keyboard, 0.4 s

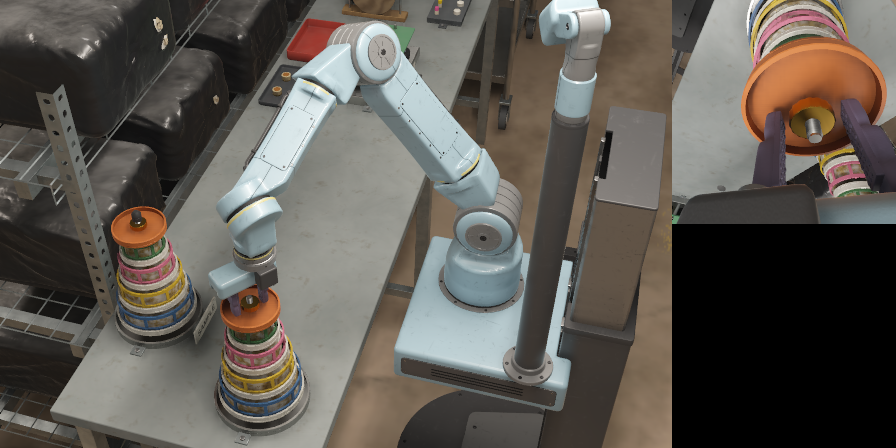R -159 1127 1056, 0 100 1, -83 0 -55, 41. Base. Camera 1382, -2 68 74, 100 3 0

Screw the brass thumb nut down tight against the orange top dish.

> a13 f1 w8 q45
